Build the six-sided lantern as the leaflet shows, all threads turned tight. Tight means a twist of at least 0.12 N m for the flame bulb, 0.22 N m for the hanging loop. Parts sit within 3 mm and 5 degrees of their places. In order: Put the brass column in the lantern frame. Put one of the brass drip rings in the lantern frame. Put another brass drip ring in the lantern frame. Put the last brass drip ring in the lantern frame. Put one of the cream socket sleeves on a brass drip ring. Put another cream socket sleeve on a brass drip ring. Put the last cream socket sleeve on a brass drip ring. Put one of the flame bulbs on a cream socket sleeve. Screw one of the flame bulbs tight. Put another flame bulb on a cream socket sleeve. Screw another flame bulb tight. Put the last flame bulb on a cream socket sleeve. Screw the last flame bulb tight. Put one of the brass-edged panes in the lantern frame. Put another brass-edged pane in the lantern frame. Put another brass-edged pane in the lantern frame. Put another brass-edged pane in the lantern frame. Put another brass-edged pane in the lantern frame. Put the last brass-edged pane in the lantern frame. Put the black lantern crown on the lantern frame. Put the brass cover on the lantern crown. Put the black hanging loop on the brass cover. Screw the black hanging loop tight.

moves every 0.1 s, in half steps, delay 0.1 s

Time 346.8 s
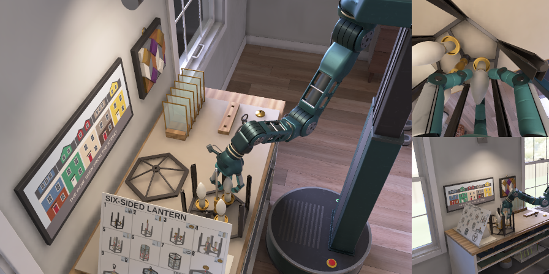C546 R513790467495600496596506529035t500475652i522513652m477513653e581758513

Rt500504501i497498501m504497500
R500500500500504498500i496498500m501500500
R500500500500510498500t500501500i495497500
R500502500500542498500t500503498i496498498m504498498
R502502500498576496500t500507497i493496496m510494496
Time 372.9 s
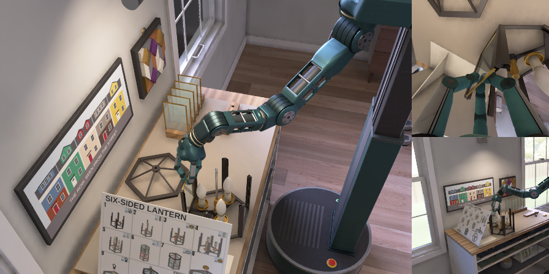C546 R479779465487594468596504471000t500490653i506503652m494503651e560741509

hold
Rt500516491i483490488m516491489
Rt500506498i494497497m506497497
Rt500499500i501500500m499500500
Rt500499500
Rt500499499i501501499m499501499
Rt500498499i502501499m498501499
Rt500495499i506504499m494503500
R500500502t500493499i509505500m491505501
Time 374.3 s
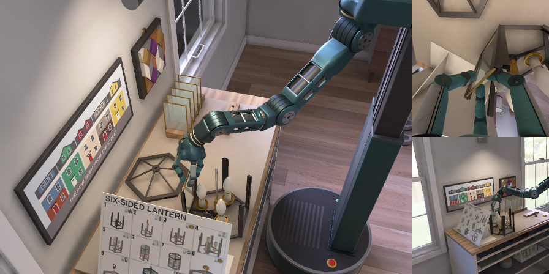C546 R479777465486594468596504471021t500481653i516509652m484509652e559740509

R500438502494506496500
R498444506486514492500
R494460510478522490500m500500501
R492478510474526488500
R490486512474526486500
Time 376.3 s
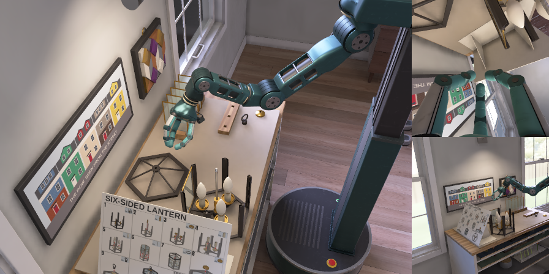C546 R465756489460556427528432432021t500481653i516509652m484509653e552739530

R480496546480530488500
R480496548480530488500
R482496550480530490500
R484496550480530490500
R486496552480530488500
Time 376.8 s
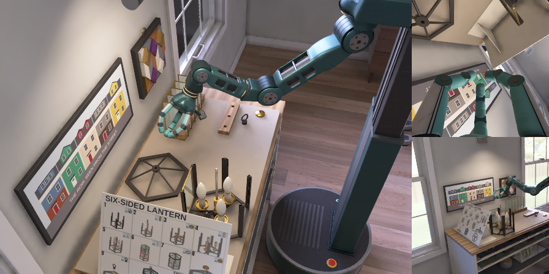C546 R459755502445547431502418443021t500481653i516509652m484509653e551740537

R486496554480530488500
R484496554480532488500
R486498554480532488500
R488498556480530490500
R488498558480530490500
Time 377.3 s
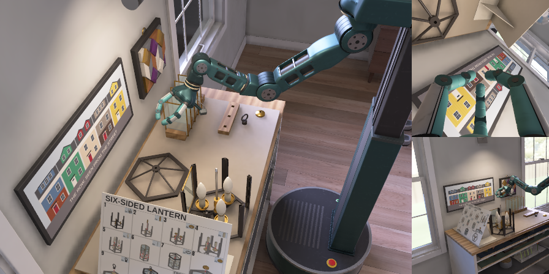C546 R455754519429540442477409465021t500481653i516509652m484509653e552741543

R490496558480530488500
R492498554482528490500
R494498534490518494500
hold
R500500500
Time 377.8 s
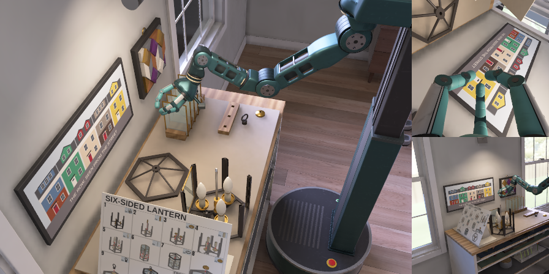C546 R453753529423539450467408479021t500481653i516509652m484509653e552741548

hold
hold
hold
R498498526492514496500
R496498550482526490500
R496500562480530488500
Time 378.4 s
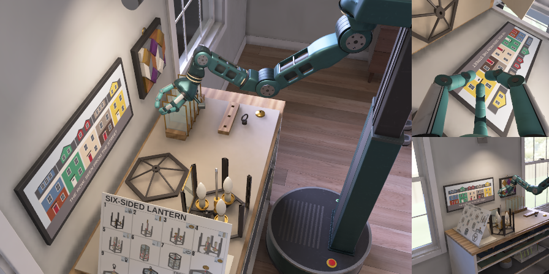C546 R453753532420539454464408485021t500481653i516509652m484509653e553741550

R496500562480530490500
R498500560480532490500
R500500560480532490500
R502500560480530490500
R504502562480530488500
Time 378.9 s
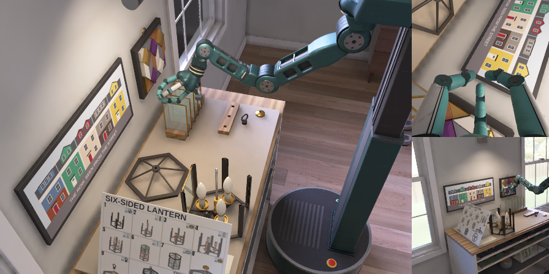C546 R453753551413540472455413518021t500481653i516509652m484509653e554742556

R504502562480530488500
R506500560480530490500
R508500560480532490500
R510502560480532490500
R510502558480530490500
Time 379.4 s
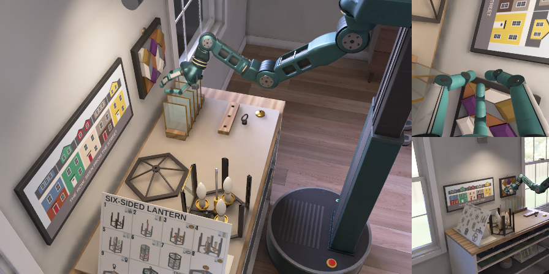C546 R455754566411544488455422544021t500481653i516509652m484509653e556741563

R512502558480530490500
R512500558478530490500
R514502556478530490500
R516502556480530490500
R518504552478530490500
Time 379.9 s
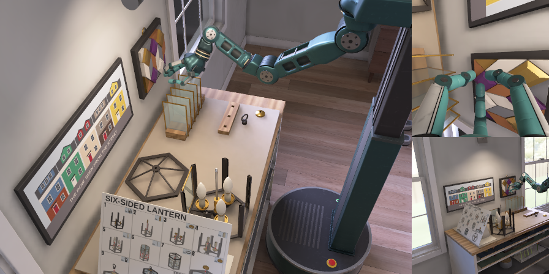C546 R458754582414552503465438570021t500481653i516509652m484509653e557740569

R518502550478530490500
R520504550478530490500
R520504546478530490500
R520504544478530490500
R520504540478530490500
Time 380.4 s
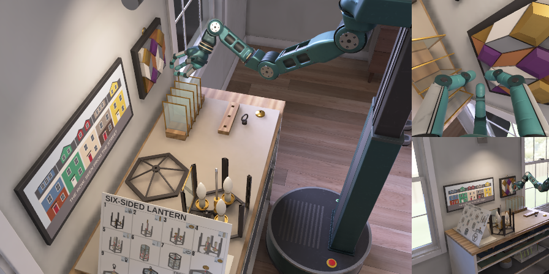C546 R465756597423562516485459590021t500481653i516509652m484509653e559739574

R522506540478530490500
R520508536478528490500
R520510532476528490500
R520512528476528490500
R520514526476528490500
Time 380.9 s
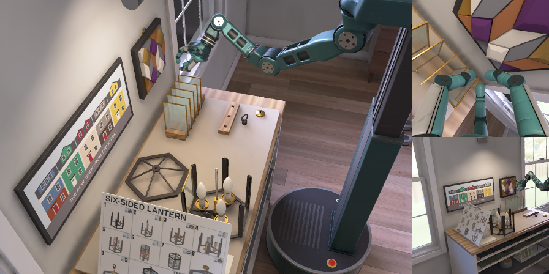C546 R471759607435573520508480598021t500481653i516509652m484509653e561738579

R518516522476526490500
R516520518476526490500
R514524514480522492500
R512530510486516494500
R508532504492510496500
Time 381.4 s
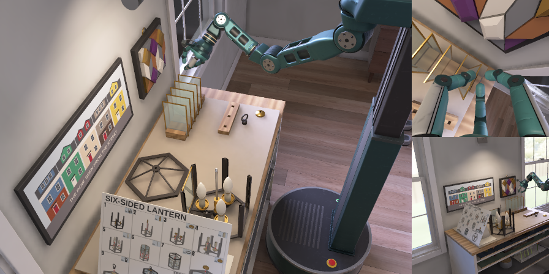C546 R475764611444581518527498596021t500481653i516509652m484509653e563739581

R502530502
R500518500
R500506500
hold
hold
R500526502498500500500t500497500i502501500m498501500
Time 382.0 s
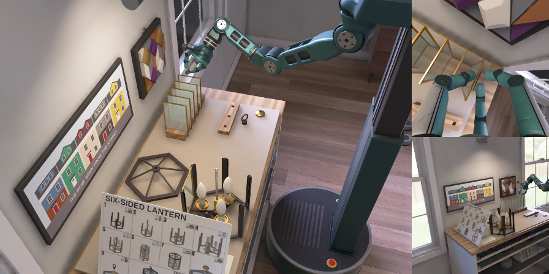C546 R476769611446582518530499595021t500481653i516509652m484509653e564740581

R500552504498498502500
R500554504t500498500i502501500m498501500
R500538502500500500500
R500526500
R502520498
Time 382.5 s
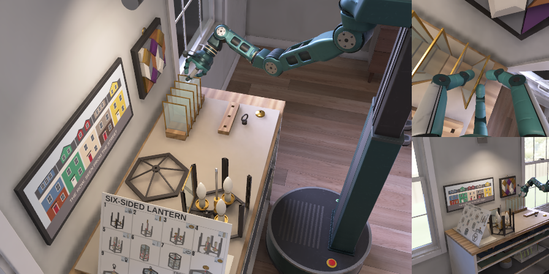C546 R476780612445582517530500596025t500479653i518510652m482510653e565742580

hold
R500502500
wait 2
Rt500503500i498499500m503498500
Rt500506500i496498500m505497500
hold
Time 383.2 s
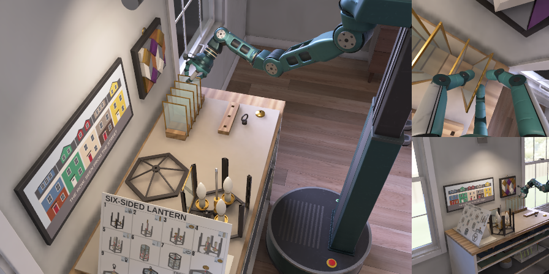C546 R476781612445582517530500596023t500480653i517510652m483510653e565742580

Rt500506499i496498500m505497499
Rt500506500i496498500m505497500
Rt500505500i496498500m505497500
Rt500505500i496498500m505497500
Rt500501500i496497500m501499499
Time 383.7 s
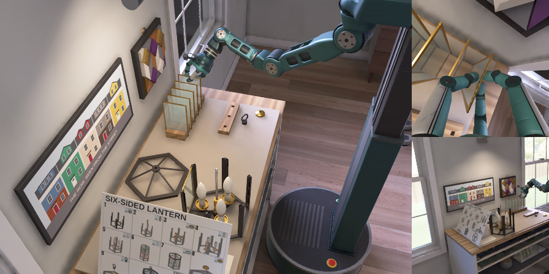C546 R476781612445582517530500596008t500489653i512507653m490506653e565742580

Ri495497500
Rt500500499
Ri494497499
Rt500505498i494497497m505497498
Rt500513494i486492491m513492492
Rt500519490i479488484m521488486
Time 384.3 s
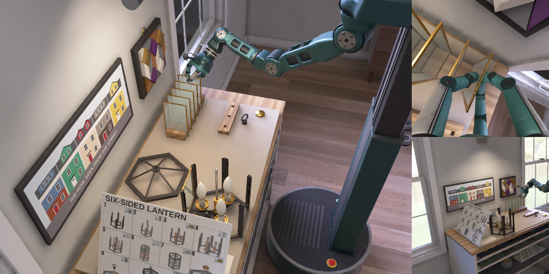C546 R476781612445582517530500596001t500489653i507504652m493504651e565742580

R500496500t500521488i477487482m521488484
R500472500
R500442500m520489485
R498414500504504498500m519489486
R498396498508508496500
R498388492512512494500
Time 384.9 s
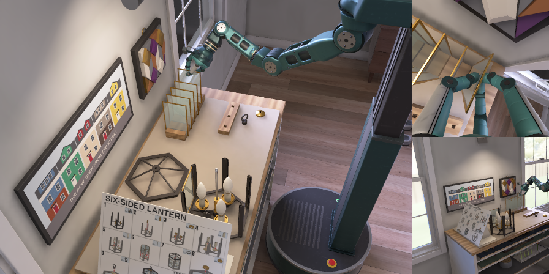C546 R476768612446582519531498595000t500490652i506503652m494504651e563739581

R498388486514516492500m520488485
R500392474514520494500
R502398460512524496500
R502406444510526498500
R504416428506526500500
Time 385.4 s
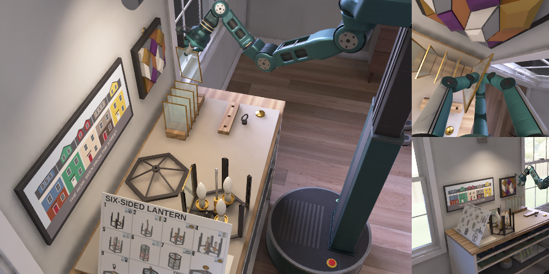C546 R476739606456582537547486587000t500490652i506503652m494503651e553732574

R505430414504524504500
R507444404502522504500
R509460398498520504500
R509472394496518504500
R511482392496514504500
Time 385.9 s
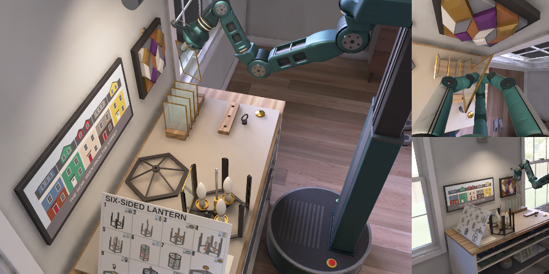C546 R477724581462580547565487575000t500490652i506503652m494503651e546730557

R513486390496510504500
R517490392494508504500
R519492392494508504500
R521490392494506506500
R523488392494504506500
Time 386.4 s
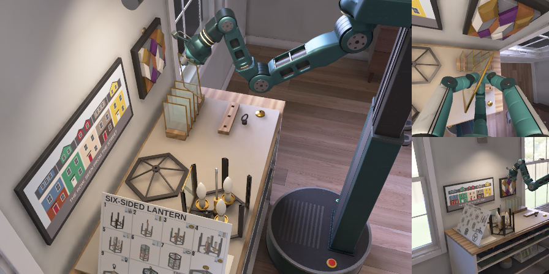C546 R480721551463581546572493569000t500490652i506503652m494503651e545731536

R527484394494502506500
R531482394494502506500
R535484398494502508500
R539488398494502506500
R545494400494500504500
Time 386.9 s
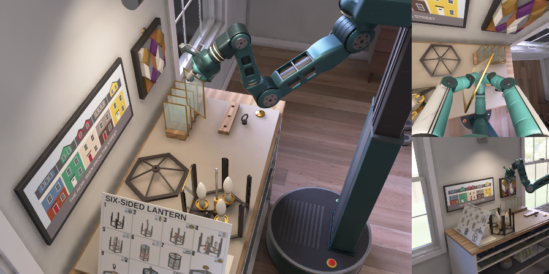C546 R489716520459581542574503567000t500490652i506503652m494503651e549731516

R549500402496500504500
R555508406496500502500
R561514408496498500500
R565522414498498498500
R566530420500498496500
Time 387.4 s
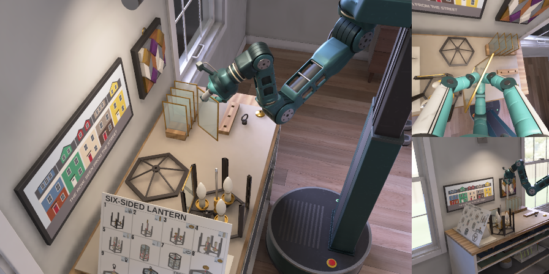C546 R501719496457581539573506568000t500490652i506503652m494503651e561734499

R564532432
R558532444502500496500
R548528458502500494500
R538522468502500496500
R530518478502498498500
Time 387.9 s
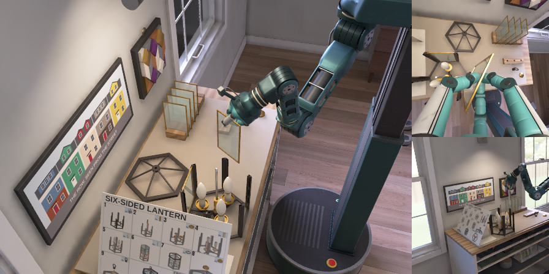C546 R516727480460582540573502568000t500490652i506503652m494503651e573739491

R524514484502498498500
R518510488502500498500
R514508492
R510506494
R508504494
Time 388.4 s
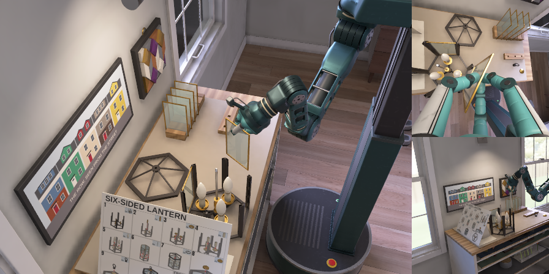C546 R522730476461582541573500569000t500490652i506503652m494503651e577741490

R506502496
hold
hold
hold
R500502502500498500500
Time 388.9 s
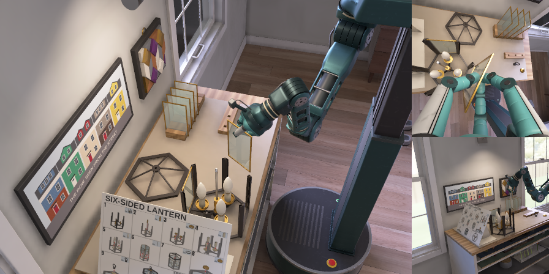C546 R523731476461582541572500569000t500490652i506503652m494503651e578741489

R500506502
R500508502498496502500
R500508502
R500506502498496502500
R500506502
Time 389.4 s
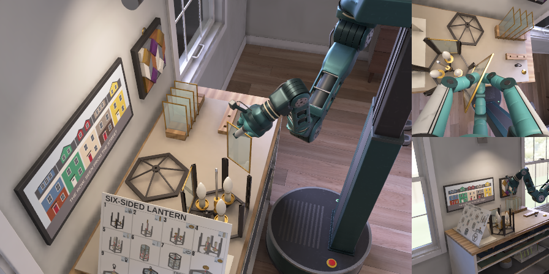C546 R523733476458582539570502571000t500490652i506503652m494503651e579744491

R500508500
R500508500
R500506500
R500506500
R502508500
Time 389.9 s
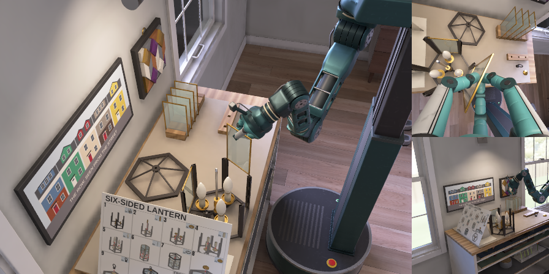C546 R522735476458582539570502571000t500490652i506503652m494503651e579745493

R502508500
hold
hold
hold
R500522502500500502500
R502546502498500502500
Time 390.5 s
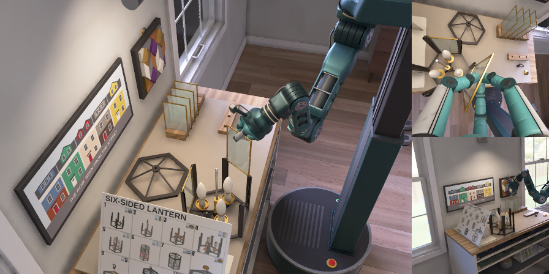C546 R522737476458582538570503571000t500490652i506503652m494503651e581747494

R502566500
R500580500
R500588500
R500590500
R500588500
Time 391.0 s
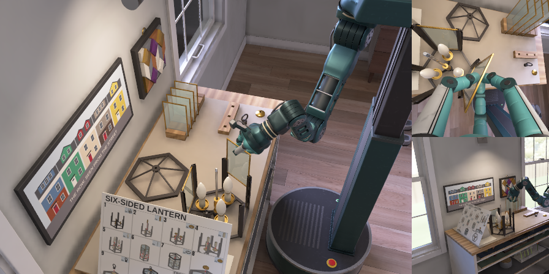C546 R522757476457582538570503571000t500490652i506503652m494503651e589758505

R500584500
R500570502
R502552502
R502536500
R500524500
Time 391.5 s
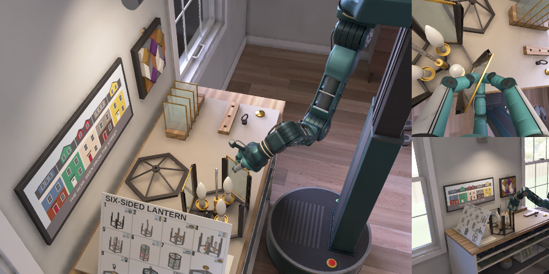C546 R523776476457582538570503571000t500490652i506503652m494503651e595763512

R500516500
R500510500
hold
hold
R500500500t500515492i483490488m515491490
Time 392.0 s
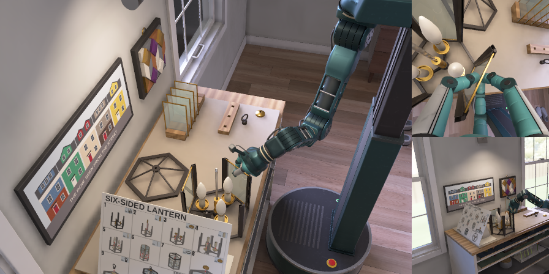C546 R522780476457582538570504571000t500490652i506503652m494503651e595764513

Rt500505498i494496497m505497497
Rt500499500i501500500m499500500
Rt500499500
Rt500499499i501501499m499501499
Rt500498499i502501499m498501499
Rt500495499i507504500m494503500
Rt500493499i509505500m491505501
Rt500496500m492504502
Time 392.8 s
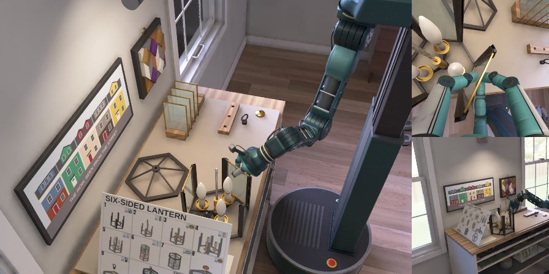C546 R522780476457582538570504571010t500484652i511506652m490506650e595764513

Ri504502501m496502502
R500496500
R500474500
R498448504
R488430516498502500500
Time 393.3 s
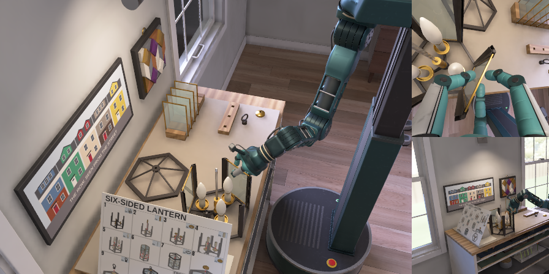C546 R522776476457582538570504571021t500481652i516509653m484509653e594763511

R474424532494506498500
R458440554490510494500
R444462574490512494500
R439478586490514494500
R441488590492514496500
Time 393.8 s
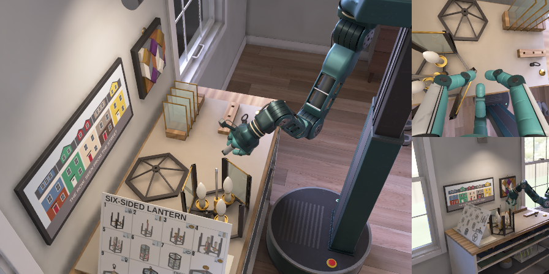C546 R513761489463586535575506566021t500481652i516509653m484509653e582759513

R443492590492514496500
R445496590494514496500
R447498592494514498500
R449498594494514500500
R453498596492514500500
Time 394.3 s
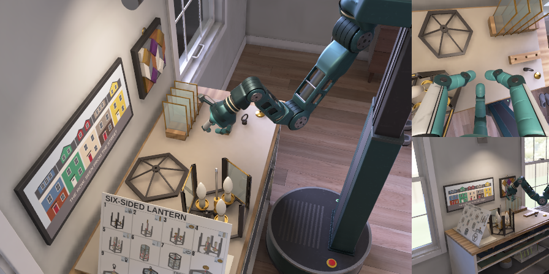C546 R499760514470590533584508554021t500481652i516509653m484509653e572757524

R453498596492514500500
R455496596492512500500
R457494598492510502500
R461494598492510502500
R463496598490512502500
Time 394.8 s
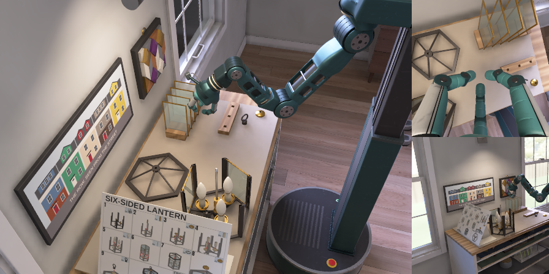C546 R487759541474592529589512544021t500481652i516509653m484509653e565753538

R463496600490510504500
R465494602490508504500
R467494602490510506500
R469496602490510506500
R473500602490508506500
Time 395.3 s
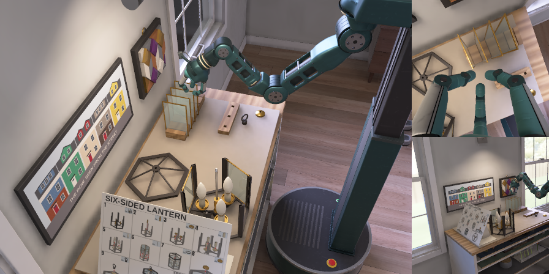C546 R478758568473594522592519533021t500481652i516509653m484509653e560748554

R473502602488506508500
R475510600486506508500
R479520594484506506500
R486532570488504504500
R490540542492502504500
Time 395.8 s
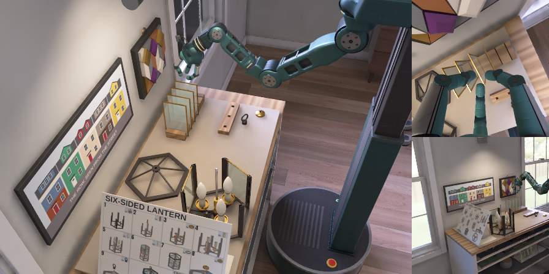C546 R472761595469594512593527525021t500481652i516509653m484509653e560743569

R494538518
R500530504
R500516498
hold
R500502500
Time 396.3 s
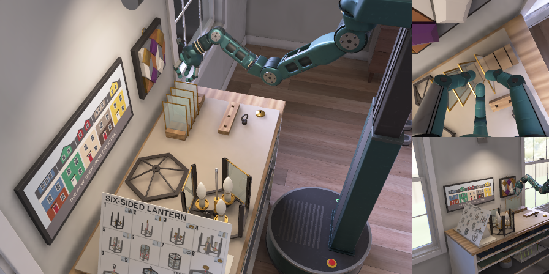C546 R471768598468594510593529524021t500481652i516509653m484509653e561744570

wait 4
R500500498
hold
hold
hold
R500526504t500498500i502501500m497502500
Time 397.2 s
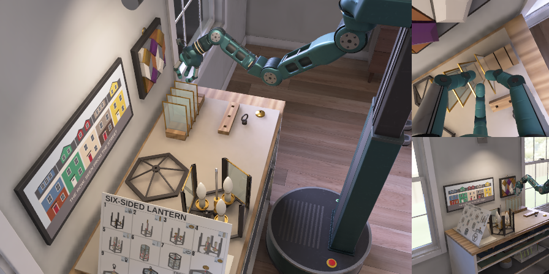C546 R471769598468594510593529524021t500481652i516509653m484509653e561744569

R502550506
R502552504498500500500t500498500
R500538502
R500528502
R500520500
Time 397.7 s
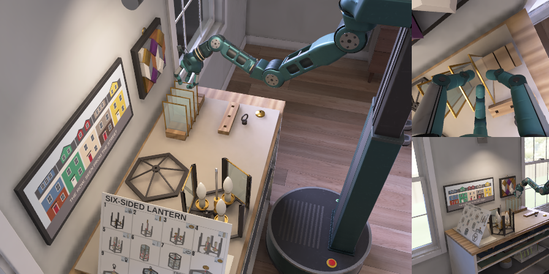C546 R472779599468594509593529523026t500479652i518510653m481511653e564747569

R500510500
hold
hold
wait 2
Rt500505500i495497500m505497500
hold
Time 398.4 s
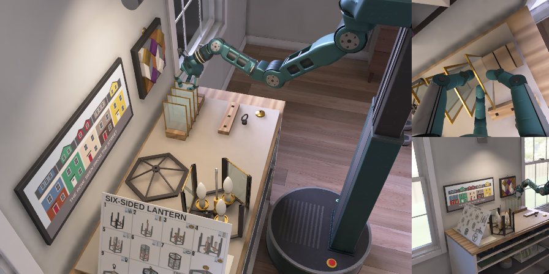C546 R472781599468594509593529524025t500480652i518510653m482511653e564747569

Rt500505500
Rt500505500i495497500m505497500
Rt500505500i495497500m505497500
Rt500505500i495497500m505497500
Rt500505500i495497499m505497499
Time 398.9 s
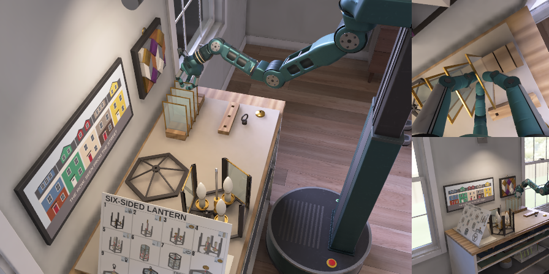C546 R472781599468594509593529524008t500488652i510506653m489506653e564747569

Rt500505500i499499499m505497499
Rt500499500m505497499
Rm505497499
Rt500505497i492495496m505497497
Rt500514493i483490490m514492490
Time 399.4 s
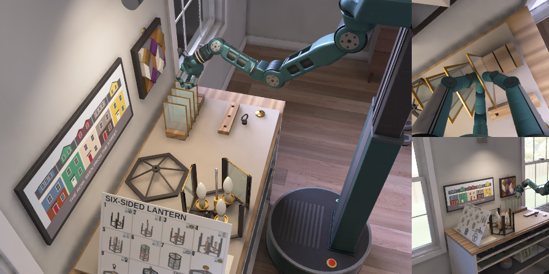C546 R472781599468594509593529524003t500491652i510506653m493504653e564747569

Rt500520489i475486483m521488483
Rt500518490i474485482m523487482
R500484500
R500458500i475486482
R498430500502500502500
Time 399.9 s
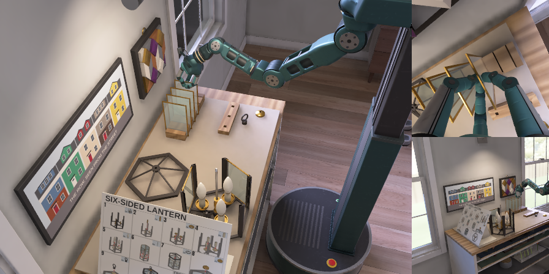C546 R471777599468594509593530523000t500493651i509505653m494503652e563746569

R496408498504498502500
R492394498506494504500
R490390496506492504500
R492392490506490504500
R496392480508490504500
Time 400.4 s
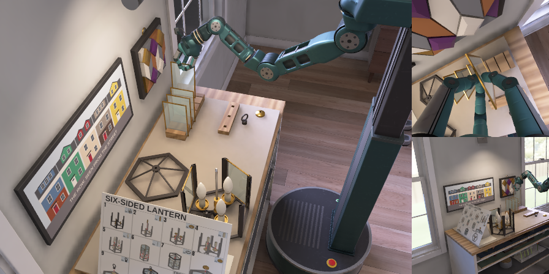C546 R469750598464592512590531530000t500493651i509505653m494503652e556738572

R500400466506488502500
R506408448504484500500
R510420432502480496500
R513436416500478494500
R515452406498478494500
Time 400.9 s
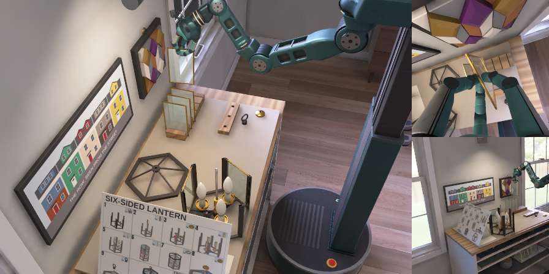C546 R471727583463592510584529545000t500493651i509505653m494503652e548728569

R517464400496476492500
R519470398496476492500
R519474398496476494500
R519474398496474496500
R521476398496474496500
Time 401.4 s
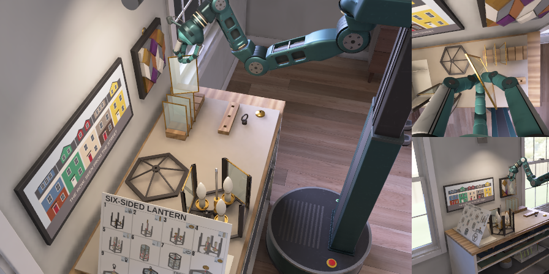C546 R475718552467594498572526564000t500493651i509505653m494503652e543724558

R523478398496474496500
R523478398496474498500
R527478398496474500500
R531480398496474500500
R533480400496472500500
